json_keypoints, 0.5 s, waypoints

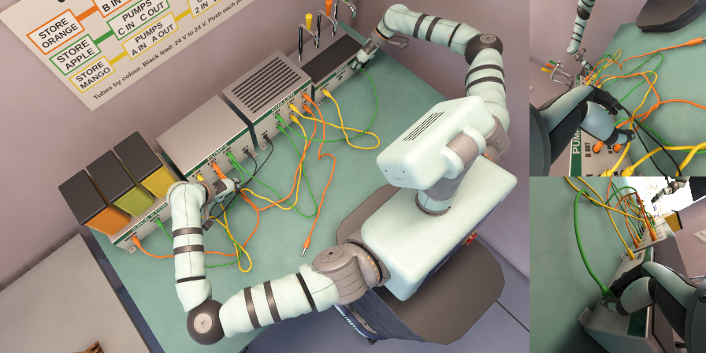R 560 -370 52, 23 0 -97, 3 100 1, 12, tips 20 24 104, 19 50 106, 6 49 105. L 453 296 146, 12 -1 -99, 2 100 -1, 39, tips 12 -13 104, 18 -65 105, 4 -65 105. Base. Camera 51 364 1104, 36 -18 -92, -64 -76 -10
{"right": {"points": [531.9, -370.6, 168.9, 559.4, -386.3, 52.1, 560.4, -353.9, 52.4], "thumb": [19.9, 24.3, 104.1], "index": [18.7, 49.5, 106.2], "middle": [6.3, 49.1, 104.7]}, "left": {"points": [438.6, 296.9, 265.6, 453.0, 325.0, 146.2, 452.1, 266.1, 146.7], "thumb": [12.2, -13.4, 104.3], "index": [17.5, -64.9, 104.8], "middle": [3.9, -64.9, 104.8]}, "base": [0.0, 0.0, 0.000]}

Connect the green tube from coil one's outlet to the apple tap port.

{"right": {"points": [526.1, -371.6, 169.2, 544.5, -392.1, 50.5, 545.4, -349.8, 50.9], "thumb": [13.0, 22.5, 105.0], "index": [17.7, 56.8, 105.6], "middle": [4.4, 56.2, 105.5]}, "left": {"points": [438.4, 296.9, 265.7, 452.9, 325.2, 146.3, 451.9, 266.0, 146.8], "thumb": [12.2, -14.0, 104.5], "middle": [3.9, -65.1, 104.8]}, "base": [-0.1, 0.0, 0.000]}
